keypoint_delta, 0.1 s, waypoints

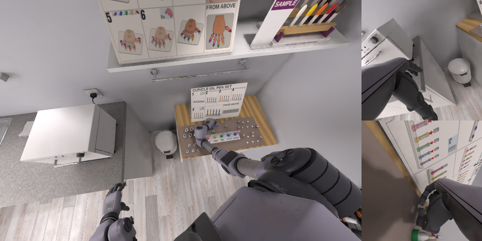R 268 943 363, 66 76 -1, 17 -14 98, 0, tips 15 35 108, 22 55 109, 5 44 66, -12 41 59, -27 39 54. L -290 731 -113, 0 100 0, 41 0 -91, 96, tips 15 12 123, 26 -105 124, 5 -106 125, -16 -106 122, -40 -102 103. Base. Camera 960, 0 92 40, 100 0 0

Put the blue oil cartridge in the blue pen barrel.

R500494500499500495501499504t501503499i500498499m500500500r500500500l500500500 L500499501500500498499501498t500500500 B500500500
